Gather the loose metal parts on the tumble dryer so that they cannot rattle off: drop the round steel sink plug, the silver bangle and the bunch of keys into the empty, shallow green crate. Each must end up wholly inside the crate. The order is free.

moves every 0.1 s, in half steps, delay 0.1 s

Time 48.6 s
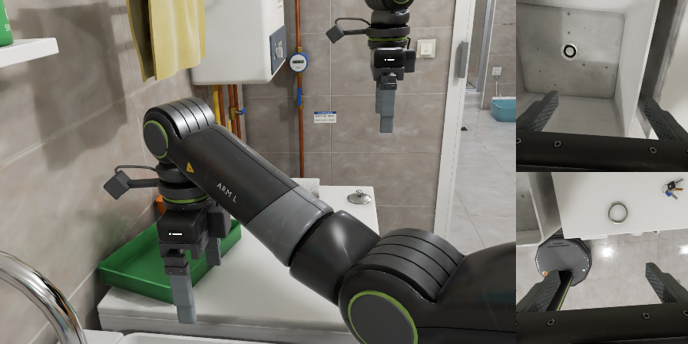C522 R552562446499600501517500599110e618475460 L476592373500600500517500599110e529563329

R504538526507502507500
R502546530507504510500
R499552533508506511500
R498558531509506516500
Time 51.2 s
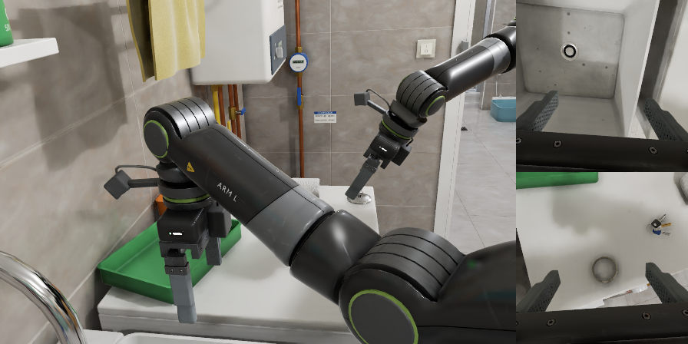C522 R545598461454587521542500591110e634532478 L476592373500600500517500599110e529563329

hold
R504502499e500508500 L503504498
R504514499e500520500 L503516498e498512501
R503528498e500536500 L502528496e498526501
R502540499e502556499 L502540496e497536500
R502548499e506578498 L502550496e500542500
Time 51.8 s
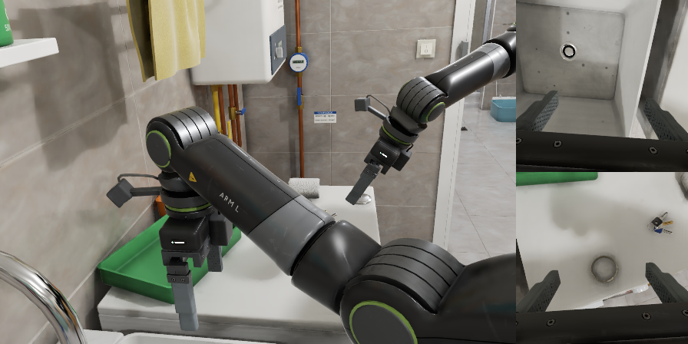C522 R545603461454587521542500591110e635539478 L476597373500600500517500599110e529569329

R503546498e505574496 L503548498e500540500
R503542498e503560498 L503542498e498536501
R503540498e502556499 L503542498e498536501
R503538498e500548500 L502540496e498536501
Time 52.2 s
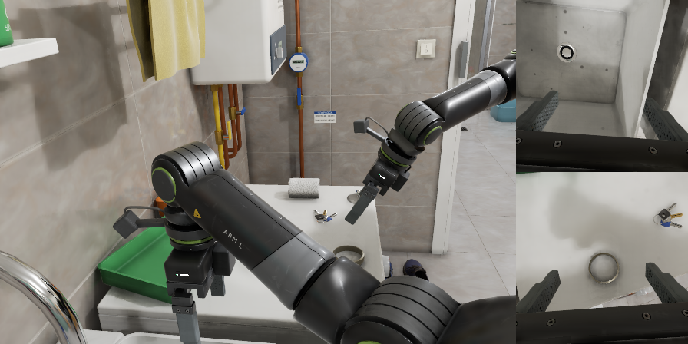C522 R545614461454586521542500591110e635552478 L476608373500600500517500599110e530579329

R503536498e498542501 L502538496e497536500
R503538498e500544500 L502536496e497536500
R503540498e500548500 L503540498e498536501
R504534499e497534502 L503536498e497534502
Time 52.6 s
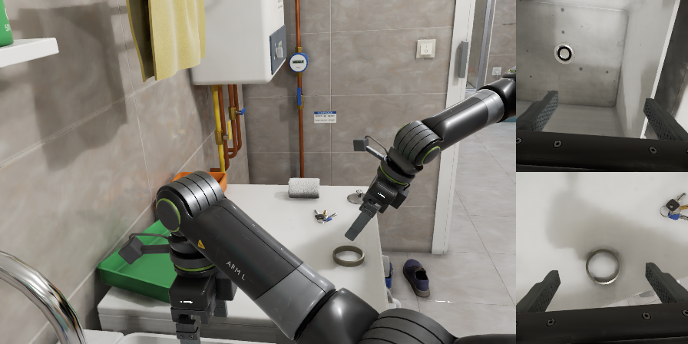C522 R545623461454586521542500591110e635561478 L476617373500600500517500599110e529589329

R504522499e492510503 L503524498e496526501
R503508498e496502501
hold
hold
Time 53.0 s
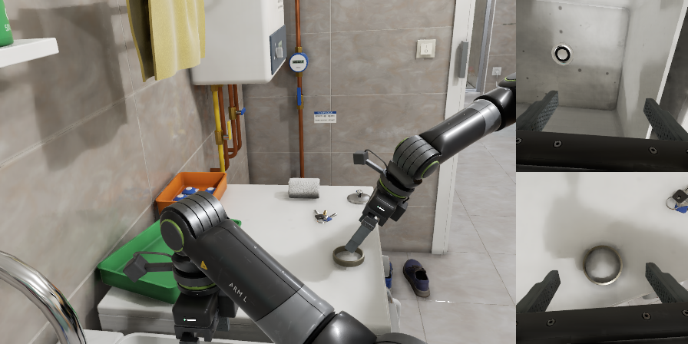C522 R544628461455586521542500591110e634561478 L476622373500600500517500599110e529593329

hold
hold
R490506507500500500482
R477514512
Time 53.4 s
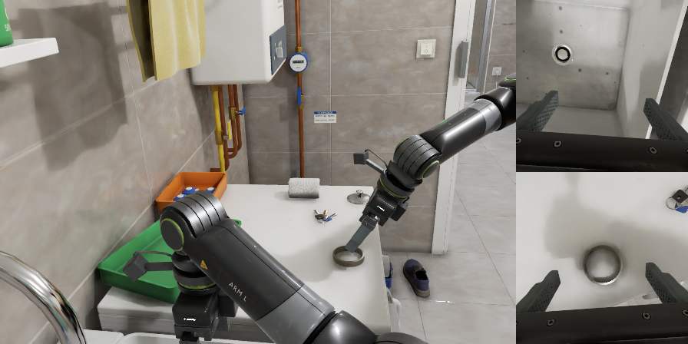C522 R544628461455586521542500591110e635566478 L476622373500600500517500599110e529593329

R478532511
R486544505
R496544501
R500534497
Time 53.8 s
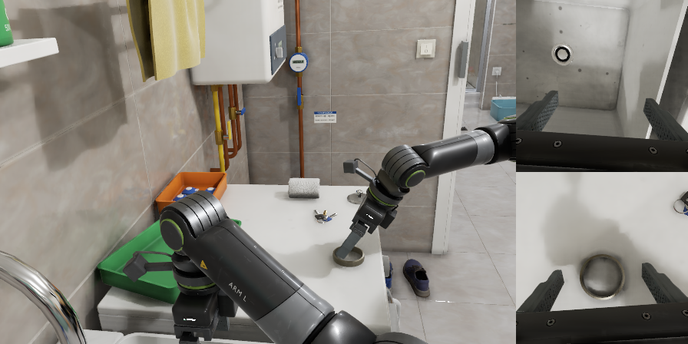C522 R540636464455587521542500591092e635590473 L476622373500600500517500599110e529593329

R503524498
R502516499500500500500
R502508499
hold
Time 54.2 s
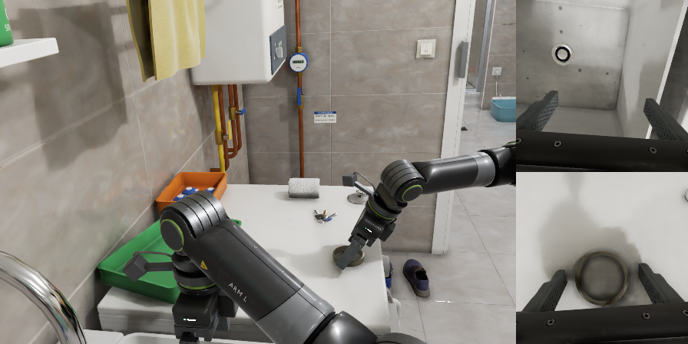C522 R540641464455587521542500591092e636596470 L476622373500600500517500599110e529593329

hold
R502496499500500500460
R502496499500500500460
R502498499500500500460
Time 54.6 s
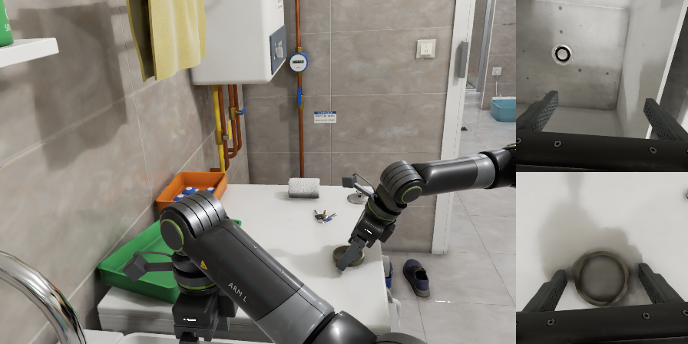C522 R540641464455587521542500591092e635596470 L476622373500600500517500599110e529593329

hold
R502498496500500500460
R502498496500500500460
R502498499500500500490
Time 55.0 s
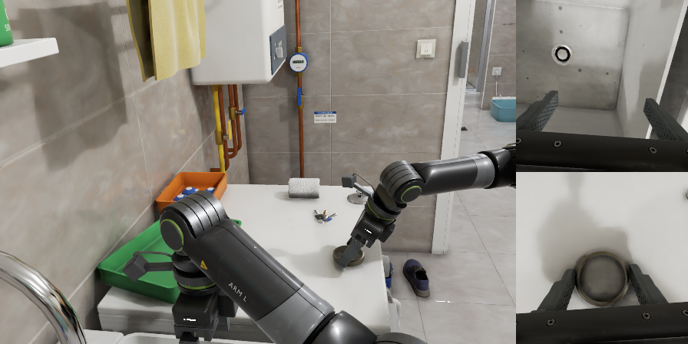C522 R540641464455587521542500591066e635596470 L476622373500600500517500599110e529593329

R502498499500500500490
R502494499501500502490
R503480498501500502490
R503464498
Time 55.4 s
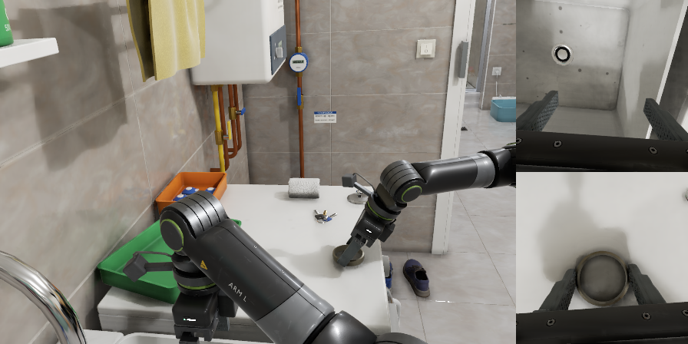C522 R540640464454587521542500591066e635594471 L476622373500600500517500599110e529593329

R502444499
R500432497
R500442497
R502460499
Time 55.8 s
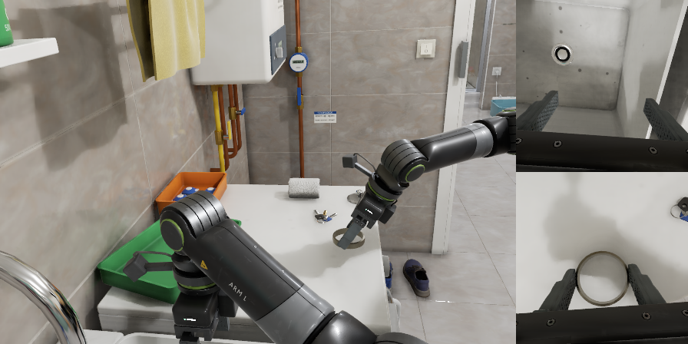C522 R540628464455587521542500591066e633574478 L476622373500600500517500599110e529593329

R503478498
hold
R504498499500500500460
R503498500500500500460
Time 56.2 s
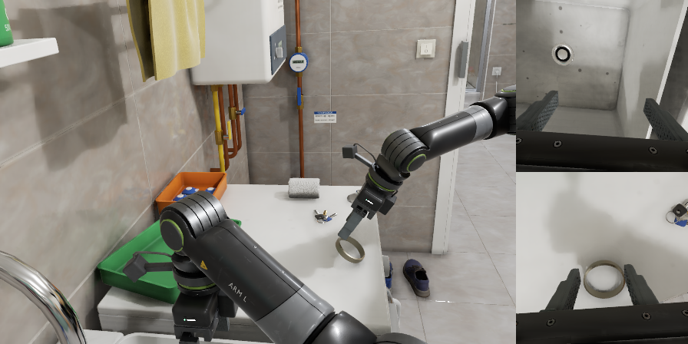C522 R540625464455587521542500591056e632568478 L476622373500600500517500599110e529593329

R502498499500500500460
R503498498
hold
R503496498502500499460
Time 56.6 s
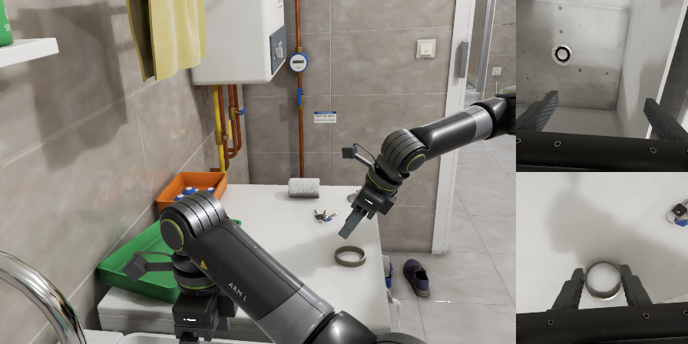C522 R540625464455587521542500591032e632568478 L476622373500600500517500599110e529593329

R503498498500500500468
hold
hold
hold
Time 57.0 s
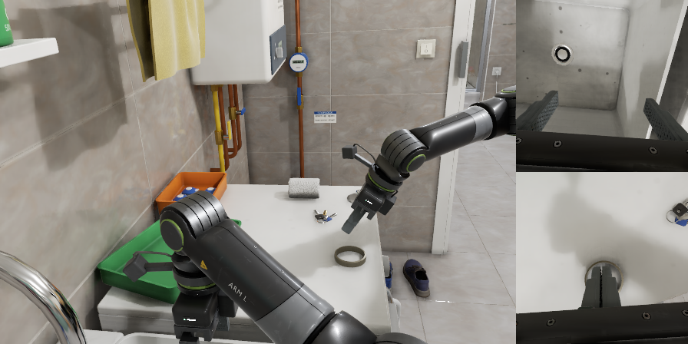C522 R540625464455587520542501591000e632568478 L476622373500600500517500599110e529593329

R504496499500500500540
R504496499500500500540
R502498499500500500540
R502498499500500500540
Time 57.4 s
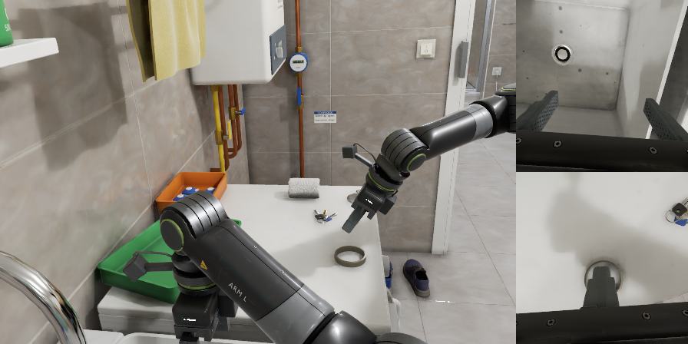C522 R540625464455587520542501591004e632568478 L476622373500600500517500599110e529593329

R503496498501500502540
R503496498501500502540
R503498498500500500540
R503498498500500500540
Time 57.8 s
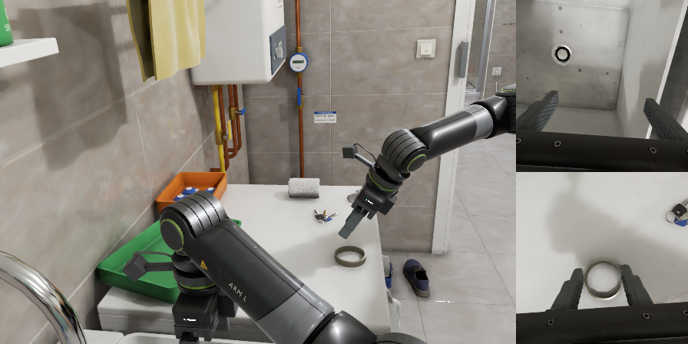C522 R540625464455587520542501591062e632568478 L476622373500600500517500599110e529593329

R503498498500500500530
hold
R503496500
hold
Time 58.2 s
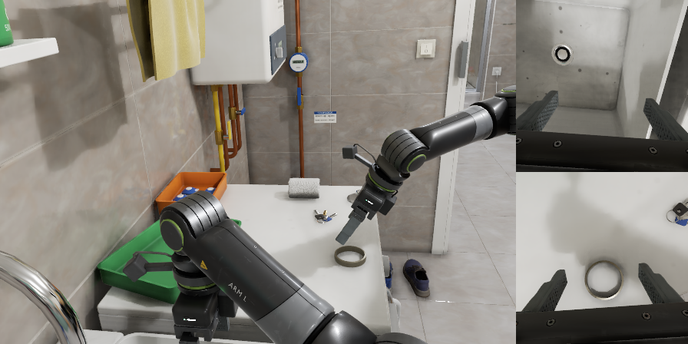C522 R540625464455587520542501591092e632568478 L476622373500600500517500599110e529593329

R503504498
R505520496
R505534496
R505546496
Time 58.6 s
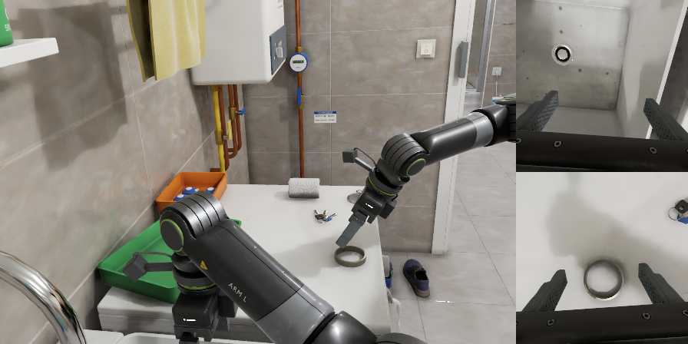C522 R540630463455587520542501591092e634577477 L476622373500600500517500599110e529593329

R505548496
R506540498
R505532496
R503522498
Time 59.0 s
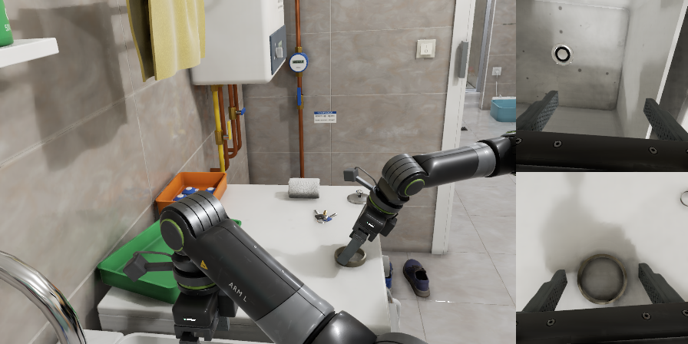C522 R541640463454587520542501591092e636592472 L476622373500600500517500599110e529593329

R503512498
hold
R502498499502500499500
R502498499502500499460
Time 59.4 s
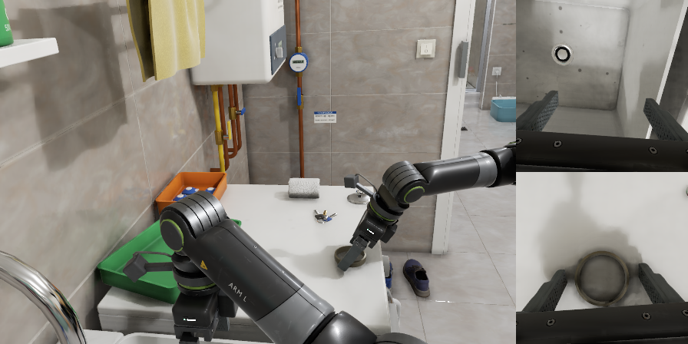C522 R541641463455587521542500591092e636595471 L476622373500600500517500599110e529593329

R502498499501500502460
R502498499501500502460
R502498496500500500500
R502496496500500500460
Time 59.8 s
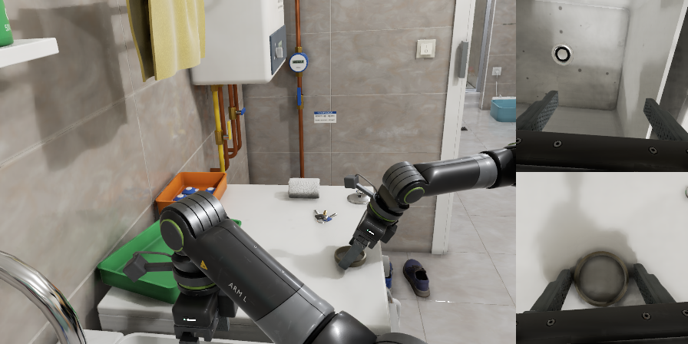C522 R541642463455587521542500591066e636596470 L476622373500600500517500599110e529593329

R502496499500500500460
R502496499500500500490
R502484499500500500490
R502468499500500500490
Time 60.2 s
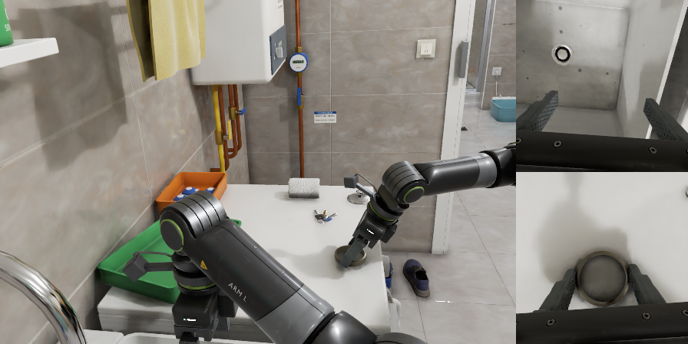C522 R541640463455587521542500591066e636594471 L476622373500600500517500599110e529593329

R502448499
R502432496
R502438496
R503456498
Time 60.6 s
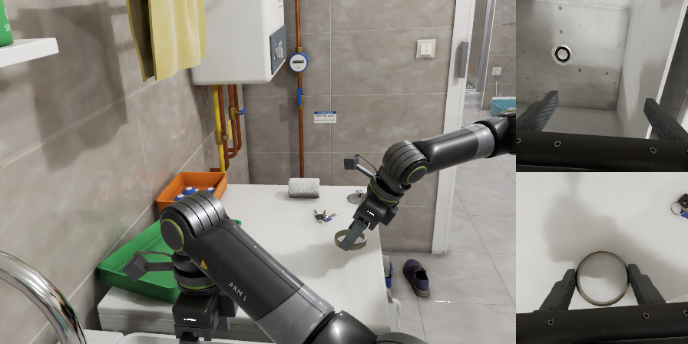C522 R540628463455587521542500591066e633573478 L476622373500600500517500599110e529593329

R502476499
hold
hold
R504498499
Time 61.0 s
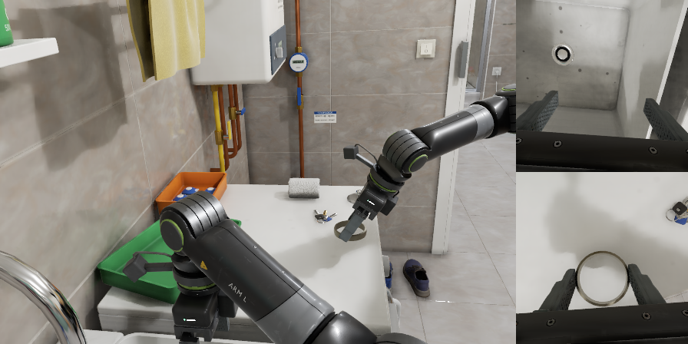C522 R540625463455587521542500591066e633567478 L476622373500600500517500599110e529593329

hold
R503496498
R486488498
R463482497498502497500
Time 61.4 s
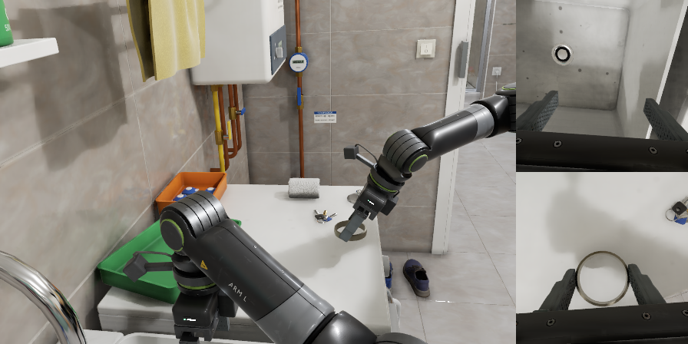C522 R538624463455587521542500591066e632570478 L476622373500600500517500599110e529593329

R435482495496502495500
R411486490496500495500
R399490486498500497500
R393494486498500497500
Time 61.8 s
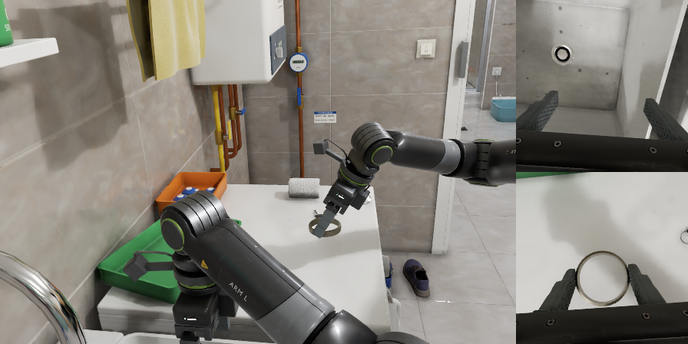C522 R521622462458589518542502591066e608602470 L476622373500600500517500599110e529593329

R393496486
R395496487499500498500
R396498489
R396498489
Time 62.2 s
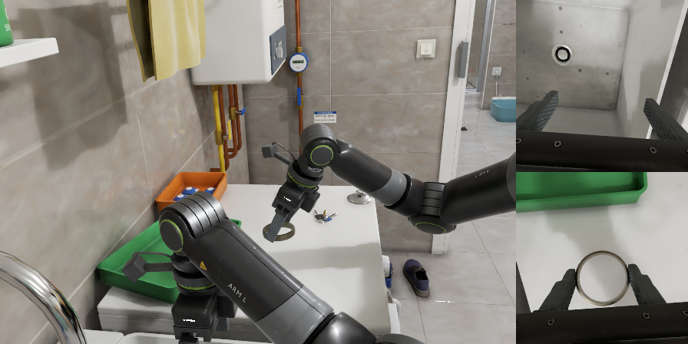C522 R496622459460591515542503591066e579612454 L476622373500600500517500599110e529593329

R394498490503502500500
R394496490
R394496490
R395496492504502505500
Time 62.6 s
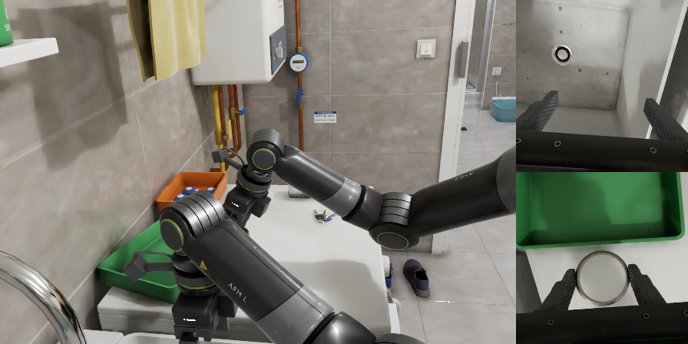C522 R472622456461591516542502591066e557608440 L476622373500600500517500599110e529593329

R397500493505502506500
R395504494505500506500
R414522493505500506500
R440544496506502505500
